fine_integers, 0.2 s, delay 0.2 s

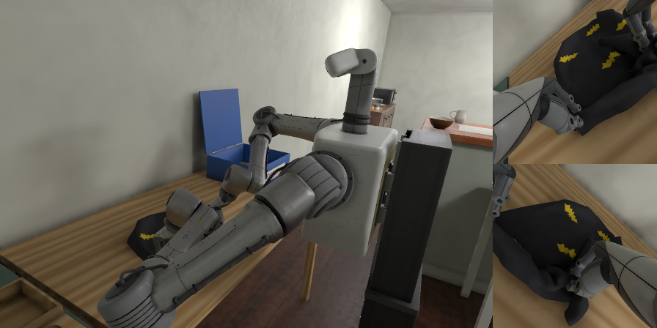R 474 -27 819, -21 0 -98, 98 7 -21, 0, tips 16 38 135, 25 52 135, 8 55 137, -11 51 132. L 475 189 820, -21 0 -98, -96 18 21, 0, tips 16 -39 135, 26 -52 135, 5 -54 136, -11 -51 132. Base. Camera -94 855 1426, 44 -84 -31, -87 -49 7
47395,-2657,81896,-20352,-21755,2163,0,1643,3826,13516,2526,5210,13508,772,5473,13699,-1114,5146,13171,47533,18886,81973,19035,-22797,-1984,0,1650,-3860,13502,2566,-5235,13516,546,-5408,13647,-1128,-5135,13159,0,0,0

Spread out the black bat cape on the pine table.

49567,-2678,80777,-20617,-22045,1699,0,2333,8472,11024,1753,2880,12231,478,3790,12724,-1115,5141,13171,49649,18873,80842,19310,-23111,-1585,0,2310,-8445,11055,1751,-2861,12226,538,-3811,12736,-1128,-5132,13161,0,-1,0
